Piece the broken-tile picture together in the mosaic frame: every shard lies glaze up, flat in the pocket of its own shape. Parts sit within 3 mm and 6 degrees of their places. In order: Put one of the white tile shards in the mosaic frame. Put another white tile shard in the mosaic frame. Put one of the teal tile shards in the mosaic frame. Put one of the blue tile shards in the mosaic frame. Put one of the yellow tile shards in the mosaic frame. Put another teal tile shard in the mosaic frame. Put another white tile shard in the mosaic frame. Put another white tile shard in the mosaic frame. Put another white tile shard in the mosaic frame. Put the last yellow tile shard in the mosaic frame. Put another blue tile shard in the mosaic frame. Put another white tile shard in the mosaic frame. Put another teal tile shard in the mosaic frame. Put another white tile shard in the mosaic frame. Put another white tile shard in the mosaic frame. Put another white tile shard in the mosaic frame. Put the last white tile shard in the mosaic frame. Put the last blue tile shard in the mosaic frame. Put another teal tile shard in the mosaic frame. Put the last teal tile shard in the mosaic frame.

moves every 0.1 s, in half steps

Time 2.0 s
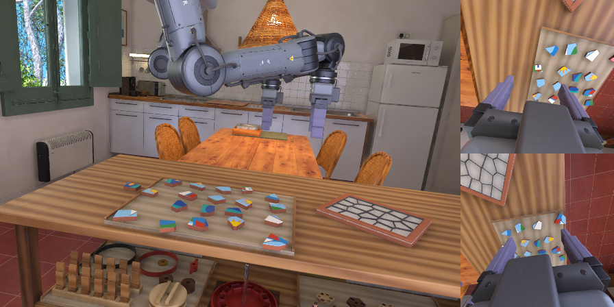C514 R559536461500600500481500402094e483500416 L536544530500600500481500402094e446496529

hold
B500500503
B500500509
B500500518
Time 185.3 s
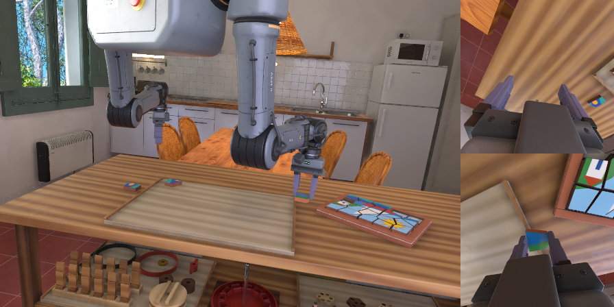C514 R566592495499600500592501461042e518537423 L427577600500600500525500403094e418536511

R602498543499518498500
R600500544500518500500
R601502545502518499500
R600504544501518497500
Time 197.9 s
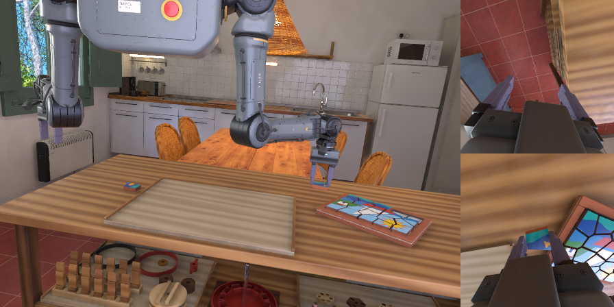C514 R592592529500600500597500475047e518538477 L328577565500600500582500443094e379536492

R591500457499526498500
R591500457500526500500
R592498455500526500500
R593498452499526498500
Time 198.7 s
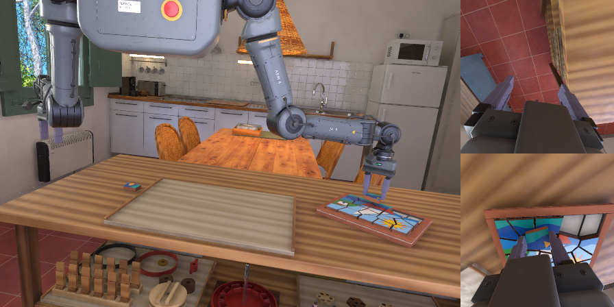C514 R633593507499600501579501439047e544531487 L328577565500600500582500443094e379536492

R582508446497528499500e575462512
R570508452497526499500
R550508464499522498500
R531508475500516500500
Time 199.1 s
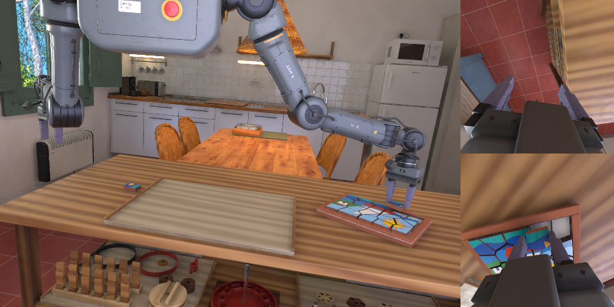C514 R647595498500600500567500426047e559523488 L328577565500600500582500443094e379536492

R513506489500510500500
R506500498
hold
hold
hold
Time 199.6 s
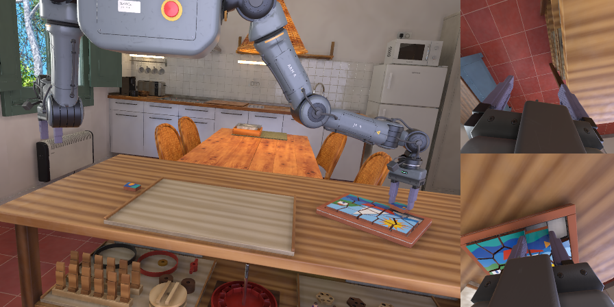C514 R648595497500600500565500424047e561522489 L328577565500600500582500443094e379536492

hold
hold
R501500497
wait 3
R499508503
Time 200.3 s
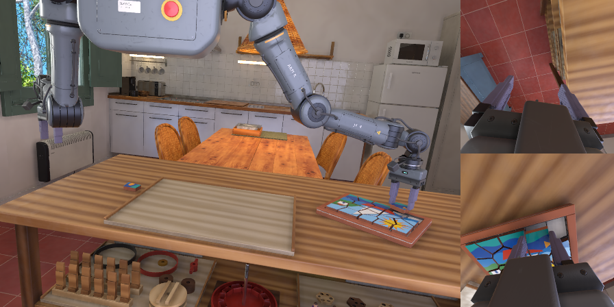C514 R648595497500600500565500424047e561522489 L328577565500600500582500443094e379536492

R499514503
R498516501
R500512500
R500508500
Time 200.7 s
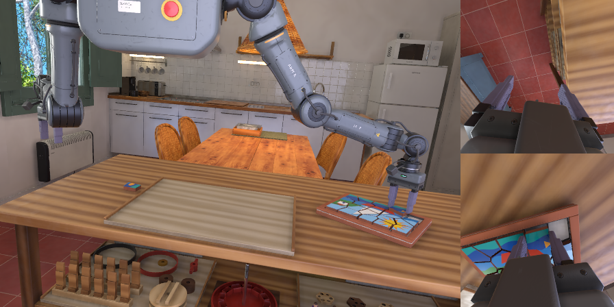C514 R648599497500600500565500424047e562521489 L328577565500600500582500443094e379536492

R500506500500500500510
R500504500500500500507
hold
hold
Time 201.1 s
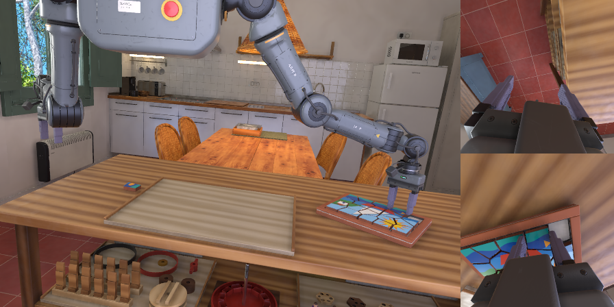C514 R648599497500600500565500424057e562521489 L328577565500600500582500443094e379536492

R501498502
R500490500
R498482501500500500514
R489478506500498500500
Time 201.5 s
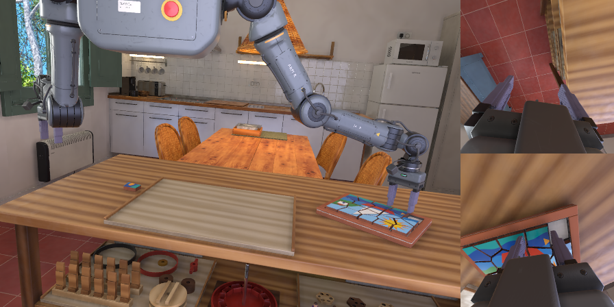C514 R648597497500600500565500424054e561522489 L328577565500600500582500443094e379536492

R477476513500496500500
R455480523500496500500
R437486532500494500500
R418492544500494500500
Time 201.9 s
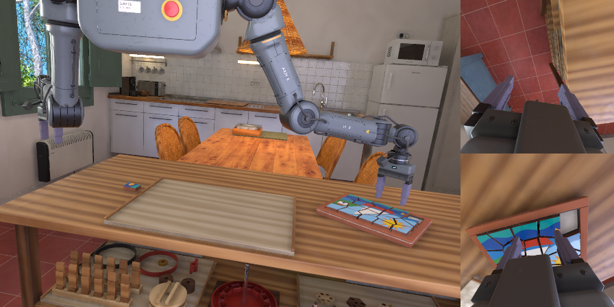C514 R639593502500600500567500426068e551528488 L328577565500600500582500443094e379536492

R407496548498494501500
R401498548499492503500
R402500546501492502500
R401502544500494500500
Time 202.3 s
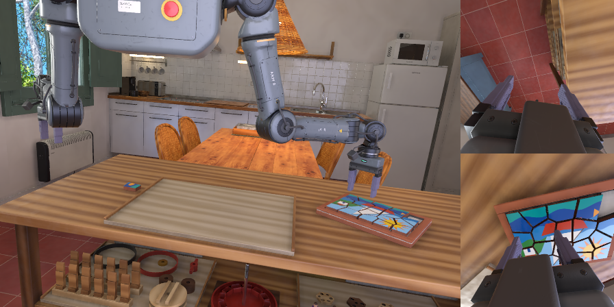C514 R618592512500600500571500430068e534535483 L328577565500600500582500443094e379536492

R401502544500494500500
R402502539501492502500
R403500539501492502500
R405500536501494502500
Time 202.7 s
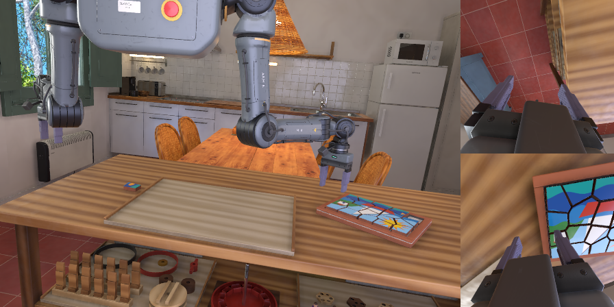C514 R596592521501600500575499434068e521538475 L328577565500600500582500443094e379536492

R403500532501494502500
R402502530500494500500
R402502530500494500500e477496457
R404500528501494502500e487496460
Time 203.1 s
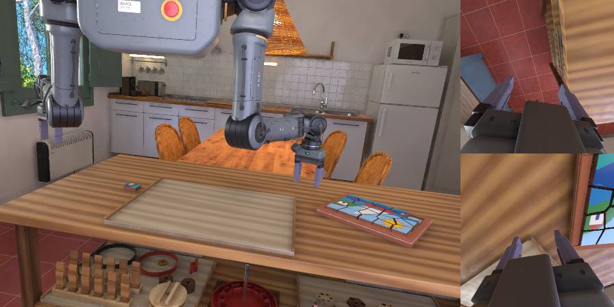C514 R574592528501600500578499437068e513537466 L328577565500600500582500443094e379536492

R405500525501492502500e490494461
R404500523500492500500e494492462
R403500522500492500500
R403500520501494502500
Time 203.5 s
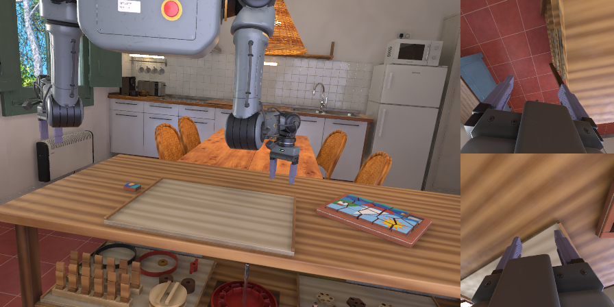C514 R552592533501600500581499442068e513536457 L328577565500600500582500443094e379536492

R404500517501494502500
R403500515500494500500
R402500513500492500500
R404500513501492502500
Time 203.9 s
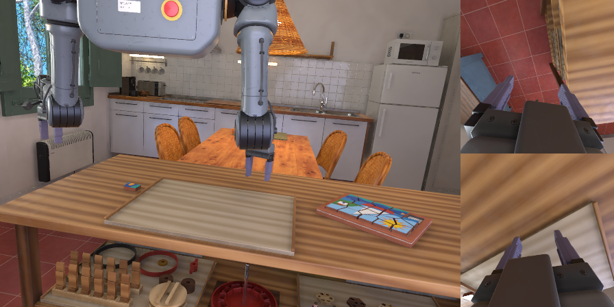C514 R530592536501600500584499446068e518534452 L328577565500600500582500443094e379536492

R404500511501494502500
R403498509501494502500
R404498506501492502500
R404500506500492500500
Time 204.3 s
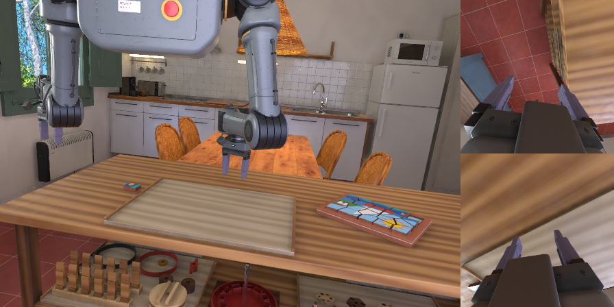C514 R509592538500600500587500450068e526534454 L328577565500600500582500443094e379536492

R401500505500494500500
R403498503501494502500
R403498498501494502500
R402500496501494502500
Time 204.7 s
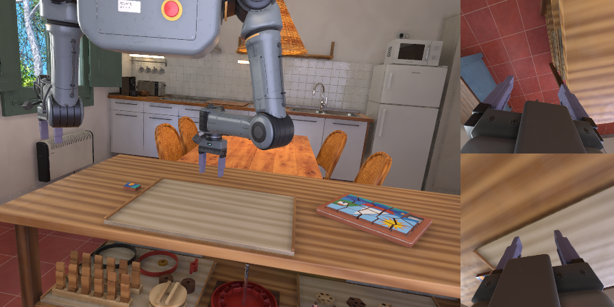C514 R490592538500600500589500454068e530535464 L328577565500600500582500443094e379536492

R402500494498492501500
R401498493498492501500
R401498493501492502500
R401500488501494502500
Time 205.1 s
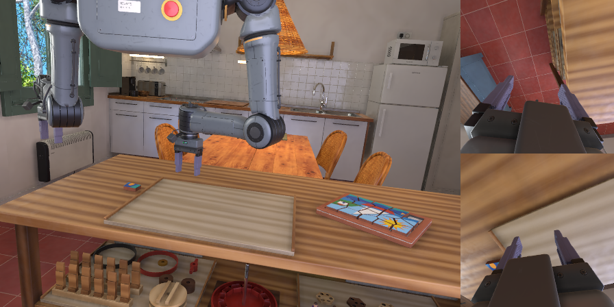C514 R468592536501600500591499459068e526537475 L328577565500600500582500443094e379536492

R402500484500494500500
R402500484500494500500
R401502482499492503500
R400506480499492503500
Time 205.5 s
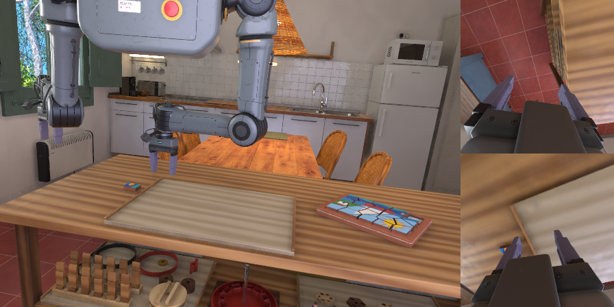C514 R443592532500600500593500464068e514538483 L328577566500600500582500443094e379536492

R404510477500494500500
R412512477500494500500
R426516481501494502500
R447516484501494502500
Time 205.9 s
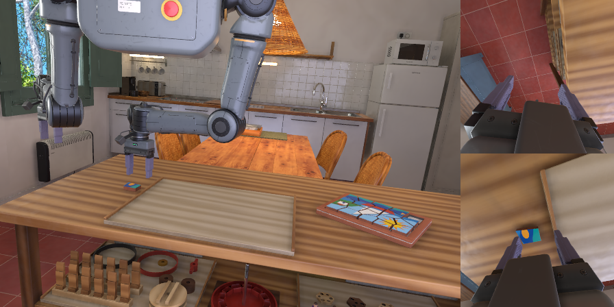C514 R425595528501600500595499469068e499536485 L328577565500600500582500443094e379536492

R466514489
R483508496500498500500
R495502498
hold
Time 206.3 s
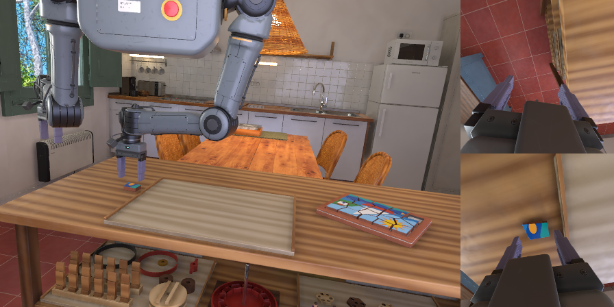C514 R419597526501600500596500471068e494535484 L328577565500600500582500443094e379536492

hold
hold
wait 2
R501514502
R501528502e499502485
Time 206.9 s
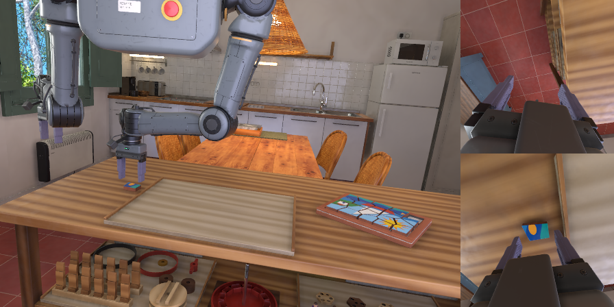C514 R419599526500600500596499471068e494535483 L328577565500600500582500443094e379536492

R500532500
R500528500
R500518500
R500508500
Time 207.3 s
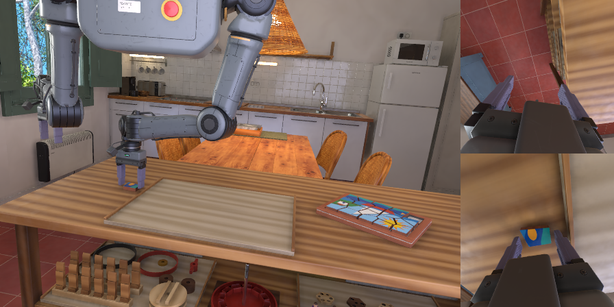C514 R419604526500600500596500471068e493535481 L328577565500600500582500443094e379536492

R501504502
hold
hold
R500498500500500500482
hold
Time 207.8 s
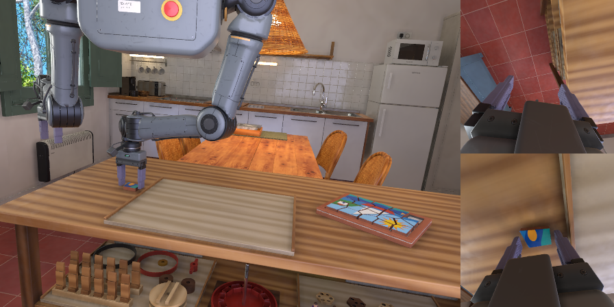C514 R419605526500600500596500471068e493535481 L328577565500600500582500443094e379536492

R500500500
hold
hold
hold
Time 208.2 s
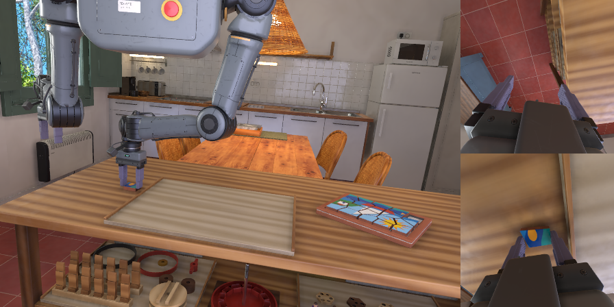C514 R419605526500600500596500471054e493535481 L328577565500600500582500443094e379536492

R500498500
R500484500
R503468501500498500496
R510460505
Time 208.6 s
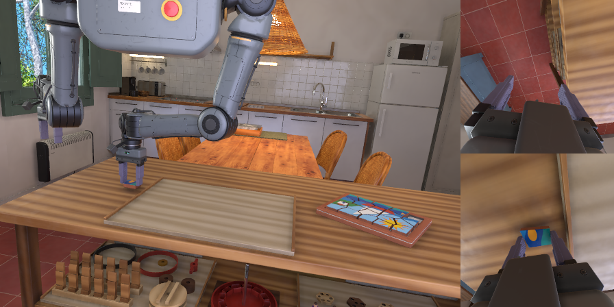C514 R419601526500600500596500472053e494536482 L328577565500600500582500443094e379536492

R522458509500496500500
R539464517500492500500
R557474526500488500500
R575484529498488501500
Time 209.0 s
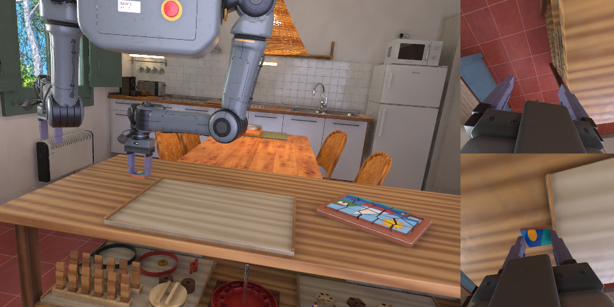C514 R427593530500600500597500477053e503537485 L328577565500600500582500443094e379536492

R587490531498490501500
R589496531500490500500
R589500531501488497500
R590500528501488497500
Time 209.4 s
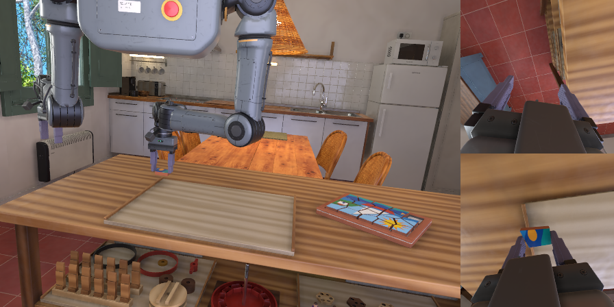C514 R447592537500600500599500486053e515538480 L328577565500600500582500443094e379536492

R588500524500488500500
R588500523500490500500
R589502520500490500500
R589500520500488500500
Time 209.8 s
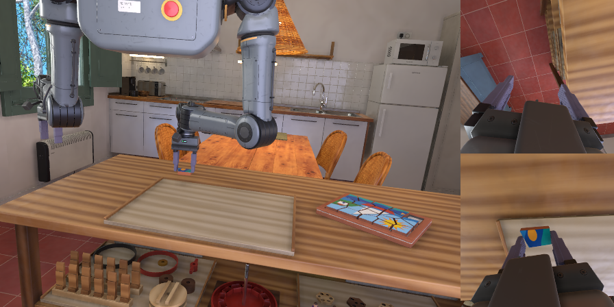C514 R467592542499600500600500494053e521537472 L328577565500600500582500443094e379536492

R587500516500490500500
R589500514501490497500
R588500512501488497500
R589500509500488500500
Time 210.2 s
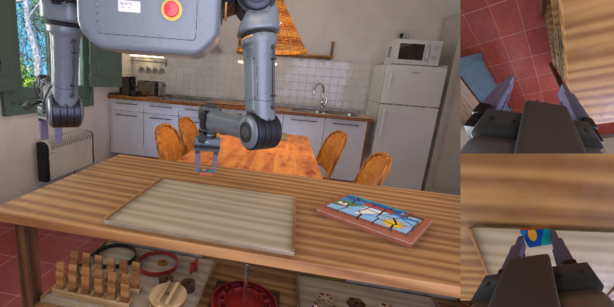C514 R484592545500600500600500502053e523536464 L328577565500600500582500443094e379536492

R588500505500490500500
R586500502500490500500
R588500501500488500500
R590500500499488498500
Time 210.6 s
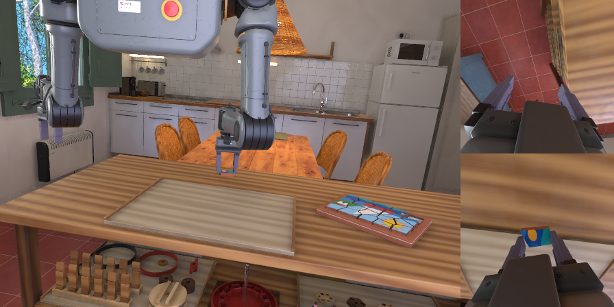C514 R506592546499600500599501512053e517536457 L328577565500600500582500443094e379536492

R589500498501490497500
R588500495502490499500
R587500493500488500500
R586500491499488498500
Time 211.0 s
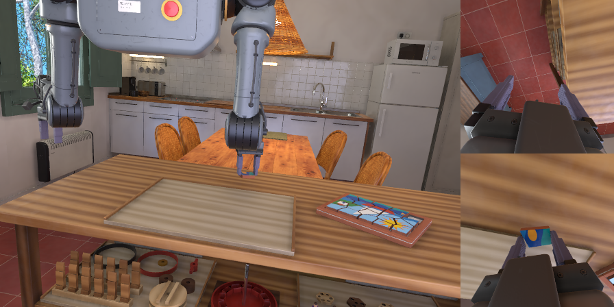C514 R526592545499600500598501520053e511536456 L328577565500600500582500443094e379536492

R588500490499490498500
R589500486500490500500
R588500484500488500500
R589498481499488498500
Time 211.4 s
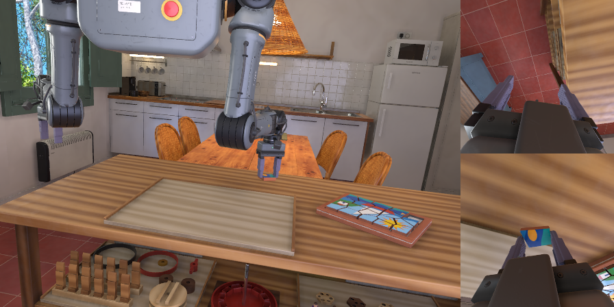C514 R545592542499600500596501529053e506536461 L328577565500600500582500443094e379536492

R590498479499490498500
R589500475502490499500
R586500474502488499500
R586500472499488498500
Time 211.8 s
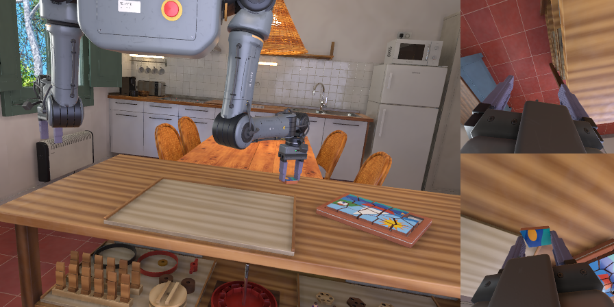C514 R565592537499600501593501537053e506537469 L328577565500600500582500443094e379536492

R589498471499490498500
R591498468499490498500
R589500464500490500500
R588500460500488500500
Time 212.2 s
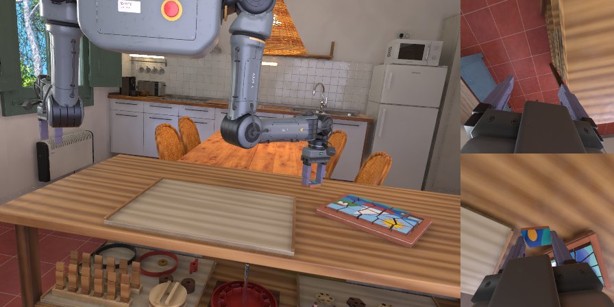C514 R585592530499600500589500545053e512538476 L328577565500600500582500443094e379536492

R588498460499488498500
R589498458499490498500
R590498455500490500500
R589500452500488500500
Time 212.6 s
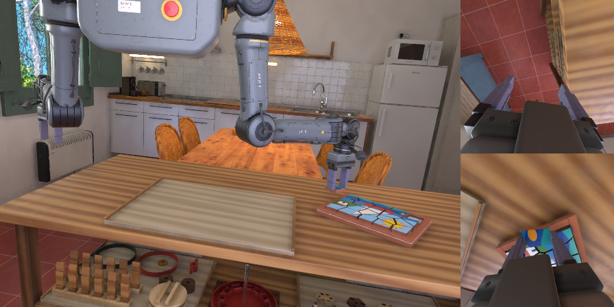C514 R605592520499600500585501552053e523537482 L328577565500600500582500443094e379536492

R588498450499488498500
R587498448499490498500
R586500446500490500500
R588500443500488500500
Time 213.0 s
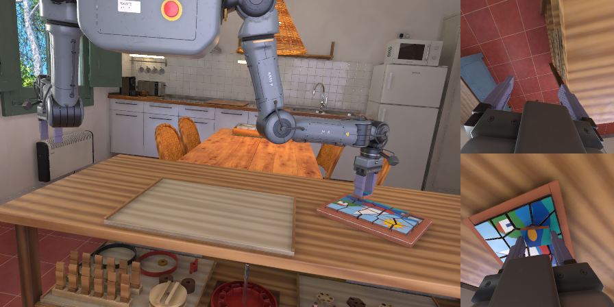C514 R624592509499600500580501560053e538534483 L328577565500600500582500443094e379536492

R589500441499488498500
R587502437499490498500
R585504436499490498500
R578506441499490498500
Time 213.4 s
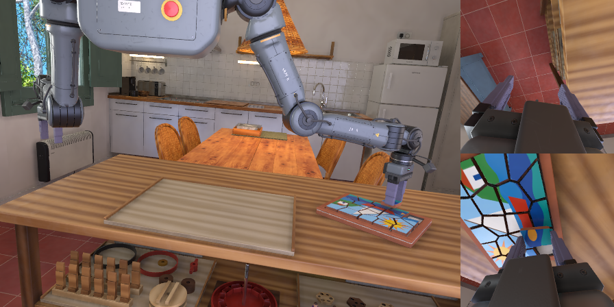C514 R641593497499600500576501565053e556526480 L328577565500600500582500443094e379536492

R565508452500490500500
R538506471500494500500
hold
hold
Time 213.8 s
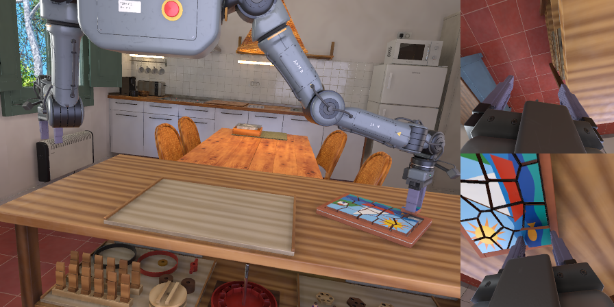C514 R653594488500600500572500570053e566519477 L329577565500600500582500443094e379536492

hold
R512502491500496500500
R521504483500494500500
R517502487
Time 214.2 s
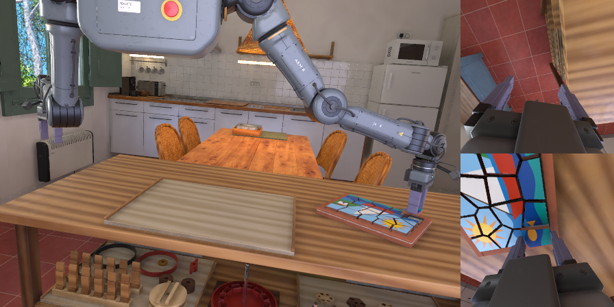C514 R655595487500600500570500571053e569517476 L328577565500600500582500443094e379536492

hold
hold
R500500500
R502500499
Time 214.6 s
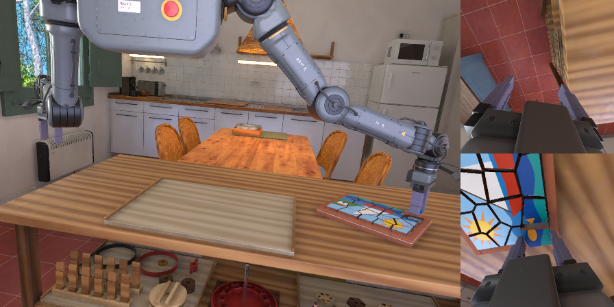C514 R655595486500600500570500572053e570516476 L328577565500600500582500443094e379536492

R500508500500498500500
R497518503500496500500
R497520503
R501516502
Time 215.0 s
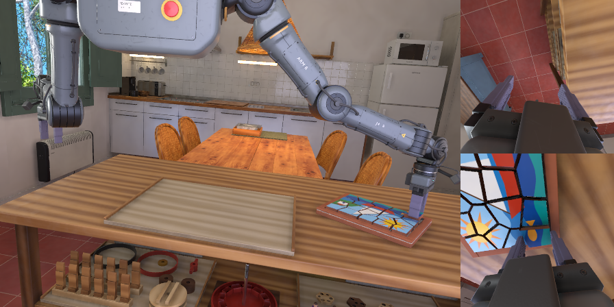C514 R655597487500600500568500573053e571515476 L328577565500600500582500443094e379536492

R502510499
R500506500500500500510
R500504500500500500506
hold
